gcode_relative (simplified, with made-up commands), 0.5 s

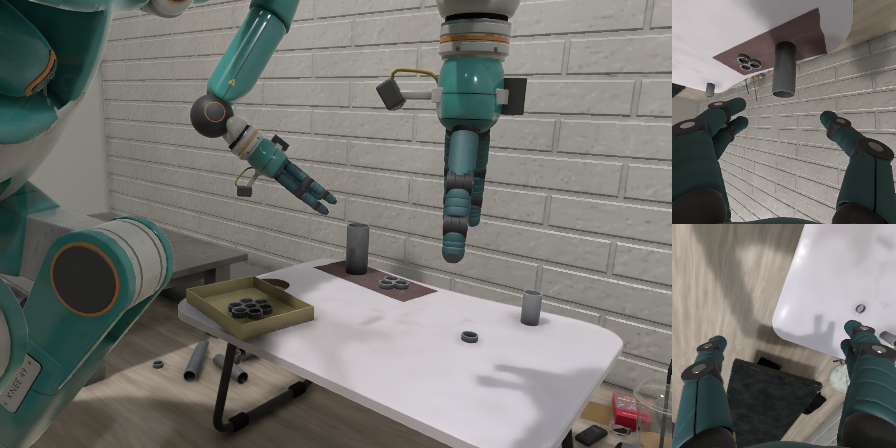R 557 106 459, 0 0 -100, 0 100 0, 126, tips 0 -75 146, 12 74 147, -12 74 147. L 297 515 402, 72 35 -60, -45 89 -1, 82, tips 0 50 146, 12 -49 146, -12 -49 146. Camera 572 -382 560, -26 94 -21, 96 27 3

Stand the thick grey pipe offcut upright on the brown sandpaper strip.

T2 G91 G1 X-4.5 Y-2.5 Z11.0 A0.0 B0.0 C0.0 S82.3
